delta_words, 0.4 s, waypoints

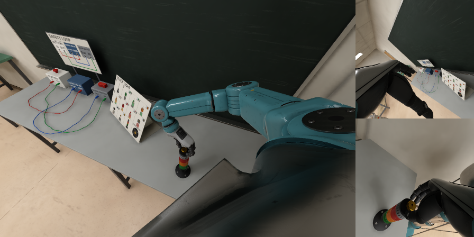R 30 579 325, -1 100 0, 79 0 -61, 32, tips 15 23 124, 24 70 125, 6 70 125. L -149 -152 222, -12 98 17, 60 21 -77, 96, tips 15 12 123, 21 -106 124, 4 -106 125. Base. Camera 827, 0 75 66, 100 0 0

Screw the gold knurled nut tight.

R right 1 down 1 ccw 25 close 1t500500500i500499500m500500500 L right 0 tipaway 0 B500500500
